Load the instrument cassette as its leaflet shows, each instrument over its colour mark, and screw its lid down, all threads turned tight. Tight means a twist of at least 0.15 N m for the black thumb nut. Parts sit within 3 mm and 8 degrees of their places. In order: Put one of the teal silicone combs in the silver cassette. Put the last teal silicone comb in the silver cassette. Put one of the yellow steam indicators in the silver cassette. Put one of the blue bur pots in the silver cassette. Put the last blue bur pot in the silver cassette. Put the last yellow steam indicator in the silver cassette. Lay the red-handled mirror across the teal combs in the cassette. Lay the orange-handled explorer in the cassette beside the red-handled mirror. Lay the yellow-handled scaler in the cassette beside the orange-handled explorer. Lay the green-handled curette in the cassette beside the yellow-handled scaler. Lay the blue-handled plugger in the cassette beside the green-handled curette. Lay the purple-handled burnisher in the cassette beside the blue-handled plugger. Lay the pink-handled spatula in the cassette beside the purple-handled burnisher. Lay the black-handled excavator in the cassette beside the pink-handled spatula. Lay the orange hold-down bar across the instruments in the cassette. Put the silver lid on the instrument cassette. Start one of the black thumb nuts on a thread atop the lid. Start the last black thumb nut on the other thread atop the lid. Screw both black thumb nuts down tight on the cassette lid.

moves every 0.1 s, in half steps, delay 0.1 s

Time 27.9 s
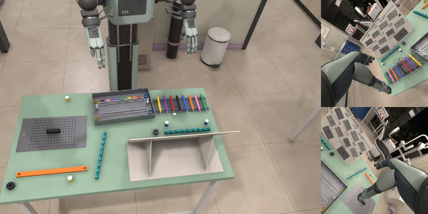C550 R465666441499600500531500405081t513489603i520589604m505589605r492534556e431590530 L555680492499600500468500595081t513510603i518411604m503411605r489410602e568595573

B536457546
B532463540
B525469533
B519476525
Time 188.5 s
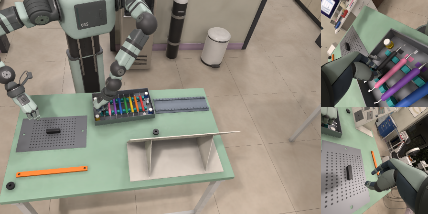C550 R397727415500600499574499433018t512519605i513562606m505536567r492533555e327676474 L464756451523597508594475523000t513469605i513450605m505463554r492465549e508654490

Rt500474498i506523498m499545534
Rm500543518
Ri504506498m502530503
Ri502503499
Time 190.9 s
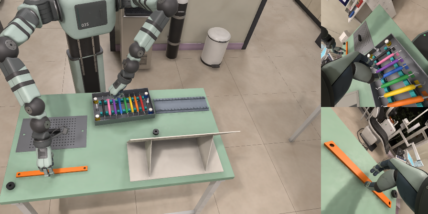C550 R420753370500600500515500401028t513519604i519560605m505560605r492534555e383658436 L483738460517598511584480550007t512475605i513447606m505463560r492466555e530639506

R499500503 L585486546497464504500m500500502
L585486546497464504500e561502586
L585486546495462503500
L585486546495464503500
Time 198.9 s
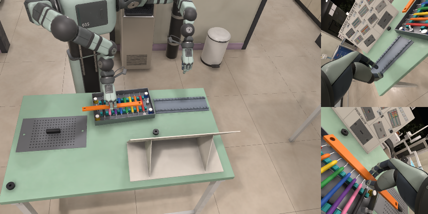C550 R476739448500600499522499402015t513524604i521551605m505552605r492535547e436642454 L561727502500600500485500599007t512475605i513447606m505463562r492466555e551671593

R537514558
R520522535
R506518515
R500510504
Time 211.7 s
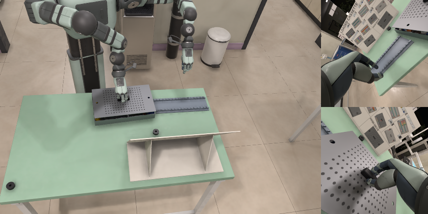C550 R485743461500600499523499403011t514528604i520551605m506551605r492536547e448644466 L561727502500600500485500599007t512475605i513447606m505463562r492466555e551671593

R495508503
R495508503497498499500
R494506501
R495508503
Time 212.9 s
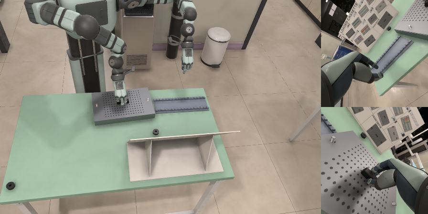C550 R484748461501600498524498403010t514528604i520551605m506551605r492536547e450649466 L561727502500600500485500599007t512475605i513447606m505463562r492466555e551671593

hold
Lt500502500i500496500m500500502
Lt500512501i500486501m499498515
Lt500525501i502475501m498482534
Lt500531499i504472499m498461539
Lt500526497i506478497m500451527
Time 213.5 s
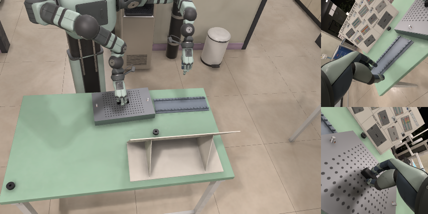C550 R485748461501600498524498403010t514528604i520551605m506551605r492536547e449649466 L561727502500600500485500599035t512490606i513428607m504457587r492466555e551671593

Li506487497m502464511
Lm502480501
Rt502522491
hold
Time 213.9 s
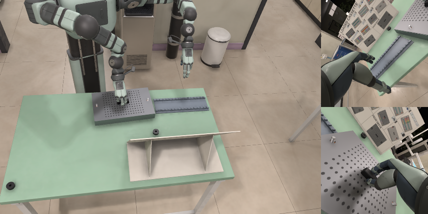C550 R485748461501600498524498403010t514528604i520551605m506551605r492536547e449649466 L561727502500600500485500599081t512510603i519411604m505414606r492466555e551671593

hold
Rt501519493i498490496m499492496 L490500485500494500500t500494501i500504501m500501500
R496500502t501508498i499496499m499496499 L482504466500486500500t500491501i500508501m500505500
Rt500499500i500501500m500501500 L474510446500478500500t500488501i500511501m500508500
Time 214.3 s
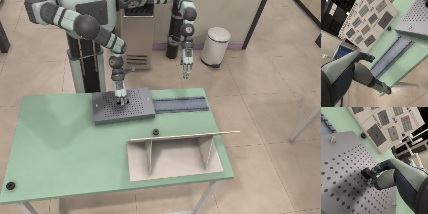C550 R485748461501600498524498403011t513528604i520551605m506551605r492536547e449649466 L560727501500600500483500599081t512510603i520412604m505411605r492466555e551669592

L467514432500474500500t500489500i500511500m500510500
Rt500499500i500501500 L460516419498470501500t500489500i500511500m500511500
R497498499m500501500 L455518410498466501500t500489500i500511500m500511500
Rt500498500i500502500m500502500 L456518408498464501500t500493500i500506500m500511500
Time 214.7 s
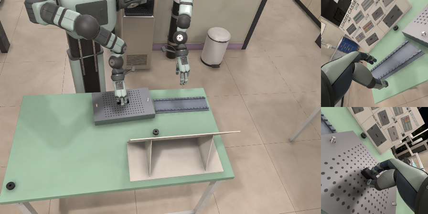C550 R485749461501600498524498403014t513526605i520553606m506553605r492536547e450649466 L555730488501600501465499594060t512496604i520425605m505422605r492466555e556645570

R496494502t500494500i500506500m500506500r500499502 L456516408498466501500t500494500i500505500m500505500
R496480502t500490500i500509500m500509500r500499504 L455516410498466501500i500503500m500505500
R494462501t500489500i500510500m499511500r500499504 L457516410498464501500i500501500m500501500e449510360
R481442494500498500500i500508500r500499505 L457516410498464501500t501494500i500503500m500503500r500500498
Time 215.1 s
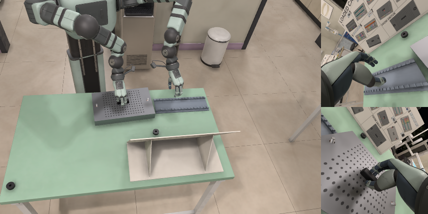C550 R485746461501600498524498403028t513519605i520559606m506560605r492535550e449646466 L546734465500600501439499580042t512487604i520433605m505432605r492466555e547639528

R465434485500494500500r500499504 L458516411498464501500t501500500i500501500r500501500
R440444471500488500500r500499504 L458516411499464498500t500498500i500502500m500502500
R418460459500484500500r500500502 L457518410499464498500t500502500i500499500r500500501
R407476452500482500500e402466434 L459520409499466498500
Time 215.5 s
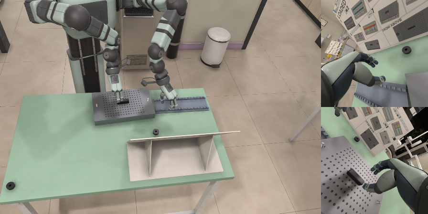C550 R478735457501600498528498404040t513513605i520565606m505566605r492534554e441636462 L539738448500600500422500563039t513485604i520435605m505434605r492467555e536643509

R404488451502482499500e390482431 L461526412500466500500t500502500i500499500
R403492453501482502500e373490433 L467538429500470500500
R403490453501482502500e350496443 L475546448499478498500
R404492455500482500500 L488542472499488498500
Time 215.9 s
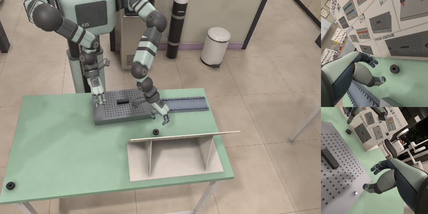C550 R457731446501600499541498409040t513513605i520566606m505566605r492534555e418630448 L531744430500600501409499542040t513487604i520434605m505434605r492466555e515656493

R404490455500480500500 L495532491
R406492454500480500500 L501520502
R405492452498482501500 L502510504
R404492451499482503500e297566556
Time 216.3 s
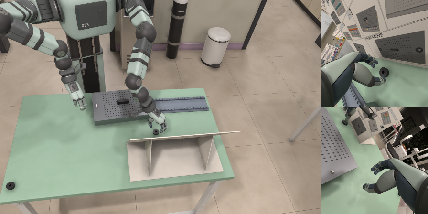C550 R437730436501600499553499415040t513513605i520566606m505566605r492534555e377634443 L529752426500600501407500537040t513487604i520434605m505434605r492466555e507666489

R405490452501480502500 L502500504
R405492452500480500500
R408492453498480501500
R414492457499482503500
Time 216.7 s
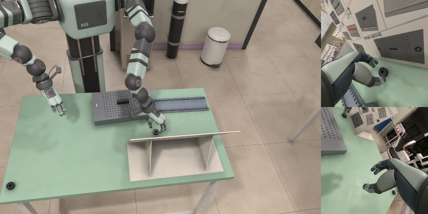C550 R417728425501600499564499423040t513513605i520566606m505566605r492534555e338650459 L529752425501600501407500537040t513487604i520434605m505434605r492466555e507666489

R424494463501484502500
R438496472501486502500
R454496481498490501500
R477496491498496501500
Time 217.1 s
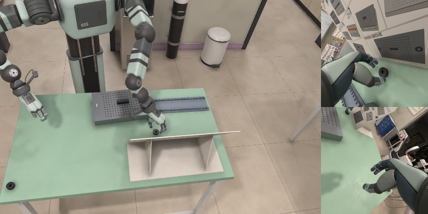C550 R400727417501600500573499432040t513513605i520566606m505566605r492534555e327670473 L529752425501600501407500537040t513487604i520434605m505434605r492466555e507666489

R493498499
hold
hold
hold
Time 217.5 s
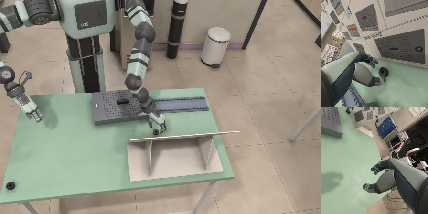C550 R397727415501600499575499433040t513513605i520566606m505566605r492534555e327672475 L529752425500600501407500537040t513487604i520434605m505434605r492466555e507666489

L500498504
R502496504 L501498506
hold
hold
hold
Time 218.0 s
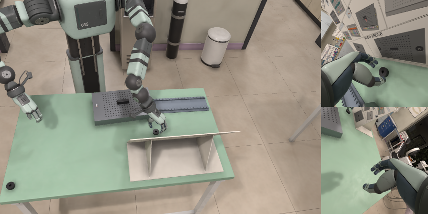C550 R397727415500600499574499433040t513513605i520566606m505566605r492534555e327672474 L529752426501600501407500537040t513487604i520434605m505434605r492466555e508666489

hold
R500498504 L502508504
L502518504498498501500
L502524504
L502522504500500500500
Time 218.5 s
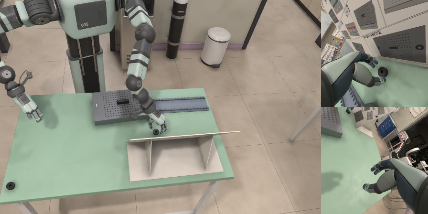C550 R397727415501600499574499433040t513513605i520566606m505566605r492534555e327672474 L530754426500600500407500537040t513487604i520434605m505434605r492466555e507668489

L500516504
L500510504
L500504504
hold
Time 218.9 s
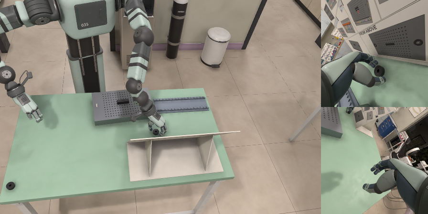C550 R397727415500600499574499433040t513513605i520566606m505566605r492534555e327672474 L530758426500600501407500537040t513487604i520434605m505434605r492466555e506671489

hold
Lt500498500i500502500m500502500
Lt500495500i500505500m500505500
Lm500505500
Lt500496500i500505500m500505500
Lt500496500i500505500m500505500
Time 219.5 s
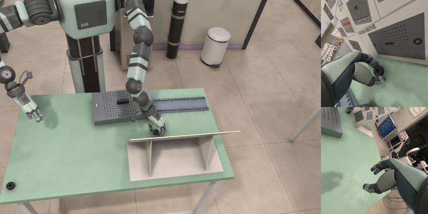C550 R397727415501600499574499433040t513513605i520566606m505566605r492534555e327672474 L530758426500600501407500537033t513484604i520438605m505438605r492466555e506671489

Lt500496500i500505500m500505500
Lt500496500i500505500m500505500
Lt500501500i500503500m500501500
Lt500494499i500503499m500503499
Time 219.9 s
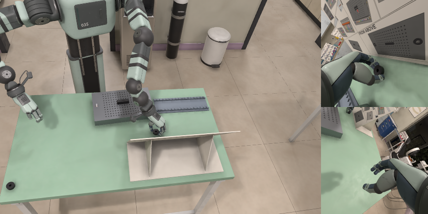C550 R397727415501600499574499433040t513513605i520566606m505566605r492534555e327672474 L530758426500600501407500537026t513481605i520443606m505443606r492466555e506671489

Lt501486496i499505498m500505497r500500497
L500496504t502480495i499507498m500508497
L500480504i499508498
L500458504i499509498m500509497r500500498
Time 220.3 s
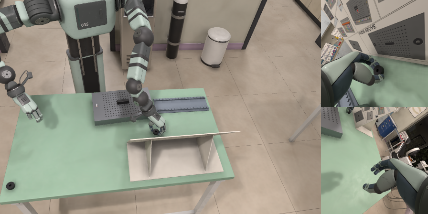C550 R397727415501600499574499433040t513513605i520566606m505566605r492534555e327672474 L530758426500600501407500537023t513479604i520443605m505444605r492466553e506671489

L499438512500492500500t501483495r500500498
L499428519500484500500r500500498
L495436530500476500500r500500498
L493454538500470500500
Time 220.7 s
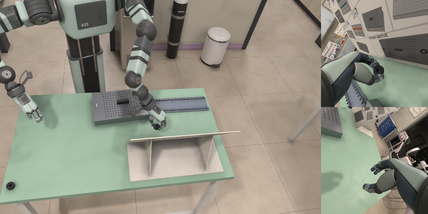C550 R397727415500600499574499433040t513513605i520566606m505566605r492534555e327672474 L529747427500600500405500531023t513479604i521444605m505443605r492466551e508662490

L490472541500464500500t502483495r500499498
L490484541501464502500
L490490541501464502500e473494492
L491494543502464499500r500499498e474490493
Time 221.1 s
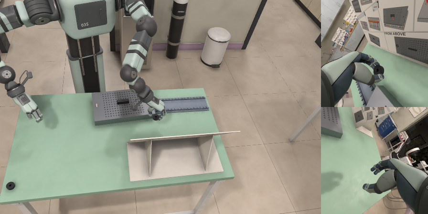C550 R397727415501600499574499433040t513513605i520566606m505566605r492534555e327672474 L527740435500600500400500507023t513479604i521444605m505443605r492465549e508658490

L491494543502464499500e478500493
L491498543500464500500e479496495
L491500543500462500500e478490496
L491496543500462500500e477492494
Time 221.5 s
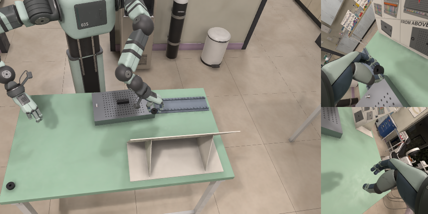C550 R397727416500600499574499433040t513513605i520566606m505566605r492534555e327673474 L524740444500600500403500477023t513479604i521444605m505443605r492464547e503655488

L491494543500464500500e482488496
L491498543501464502500e485492497
L491498543501464502500e493494499
L491498543500464500500e496494500
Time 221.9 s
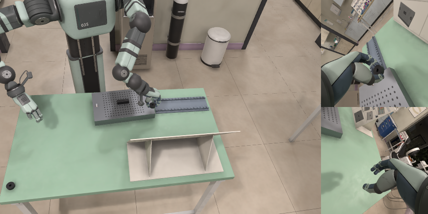C550 R397727415500600499574499433040t513513605i520566606m505566605r492534555e327672474 L522739452499600500411499454023t513479604i521444605m505443605r492464547e501653488

L491498543500464500500e497496499
L491498543500464500500e500494500
L491498543500464500500e505494502
L490500541500464500500e506492503
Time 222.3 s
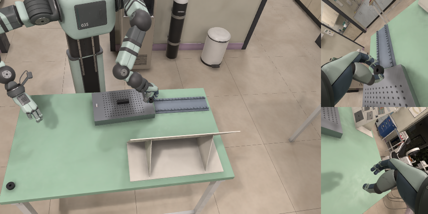C550 R397727415501600499574499433040t513513605i520566606m505566605r492534555e327672474 L520739460500600500427499432023t513479604i521444605m505443605r492464547e502651489

L491504539501466502500e508498503
L493508535501472502500e508498503
L495516525500480500500e503502501
L498518517500488500500e496508497
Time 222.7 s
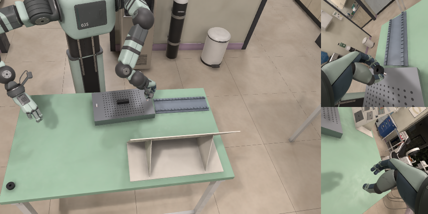C550 R397727415501600499574499433040t513513605i520566606m505566605r492534555e327672474 L518740467499600500445499416023t513479604i521444605m505443605r492464547e504649490

L498516510e494510497
L498508505t503483495i498510497e494508497
L499502503500500500500e492502497
Le490496498
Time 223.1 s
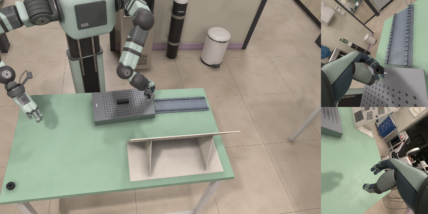C550 R397727415500600499574499433040t513513605i520566606m505566605r492534555e327672474 L517743469499600500450500414023t513479604i521444605m505444605r492464547e504650489

L502500504
hold
hold
hold
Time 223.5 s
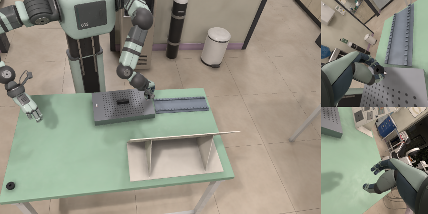C550 R397727415501600499574499433040t513513605i520566606m505566605r492534555e327672474 L517743469499600500450500413023t514479604i520444605m505444605r492464547e503649489

hold
L499504503
L499508503499500498500
L499510503
L497510504501500497500e484508495
L497510504e481508494
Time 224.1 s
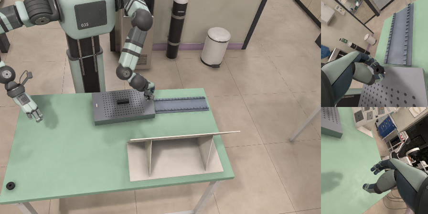C550 R397727415501600499574499433040t513513605i520566606m505566605r492534555e327672474 L517745469500600500450500413023t514479604i520444605m505444605r492464547e503651489

L500510504499500498500e487506496
L502510504
L502506504
hold
